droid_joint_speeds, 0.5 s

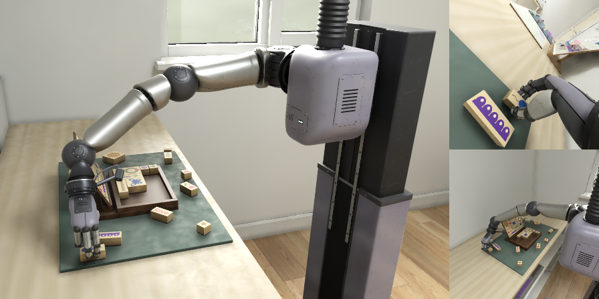R joints 89 8 43 39 -7 -50 -86, 608 -9 33, 0 0 -100, 14 99 0, 21, tips 12 21 105, 20 55 106, 5 55 106, -8 34 54. Torso joints 739. Base. Camera 702 812 580, -41 -84 -37, -90 43 3

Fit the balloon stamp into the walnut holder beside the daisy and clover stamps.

[0.17, 0.09, -0.03, 0.25, -0.01, 0.06, 0.06, 0.92, 0.000, 0.002, 0.000, 0.000, -0.003, 0.000, 0.000, -0.003, 0.001, 0.000, 0.000, -0.005, 0.000, 0.000, 0.000, 0.000]
